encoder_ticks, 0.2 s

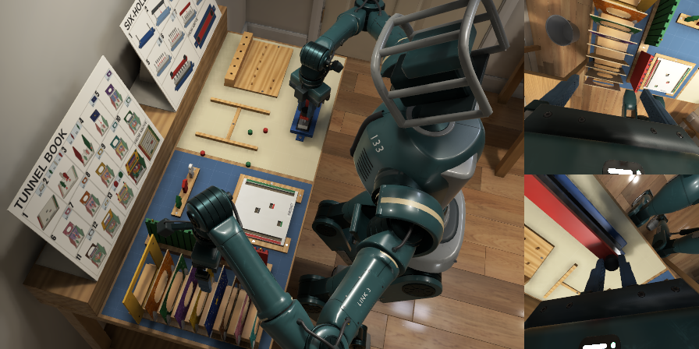R joints 60 61 -61 138 -98 102 14, 306 -214 897, 0 1 -100, -85 52 1, 24. L joints 110 72 -82 105 -75 115 -143, 384 372 1084, -1 0 -100, 0 -100 0, 110. Torso joints 346. Base. Camera 223 770 2067, 11 -53 -84, -97 -26 4
2727,2738,1358,3615,938,3204,2208,24,3304,2866,1112,3241,1189,3355,416,110,346,0,0,2048

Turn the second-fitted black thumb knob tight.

2733,2742,1352,3614,941,3197,1876,0,3304,2866,1112,3240,1189,3355,416,110,346,0,0,2048
